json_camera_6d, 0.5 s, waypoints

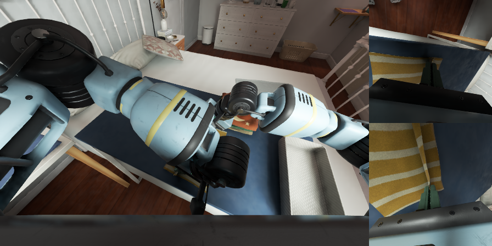R 70 4 512, -43 34 84, -78 -60 -16, 3. L -17 148 395, -46 37 81, -79 -59 -18, 3. Base. Head 0 52. Camera 1230, 0 -62 -78
{"right": {"position": [0.070, 0.004, 0.512], "rotation": [-0.448, 0.725, -0.523, -0.784, -0.600, -0.160], "gripper": 0.003}, "left": {"position": [-0.017, 0.148, 0.395], "rotation": [-0.408, 0.716, -0.566, -0.788, -0.590, -0.177], "gripper": 0.003}, "base": [0.000, 0.000, 0.000], "head": [0.000, 0.899]}

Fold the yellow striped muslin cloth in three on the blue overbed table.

{"right": {"position": [0.070, 0.003, 0.510], "rotation": [-0.464, 0.735, -0.495, -0.797, -0.590, -0.128], "gripper": 0.027}, "left": {"position": [-0.016, 0.147, 0.394], "rotation": [-0.416, 0.724, -0.550, -0.807, -0.573, -0.143], "gripper": 0.027}, "base": [0.000, 0.000, 0.000], "head": [0.000, 0.899]}
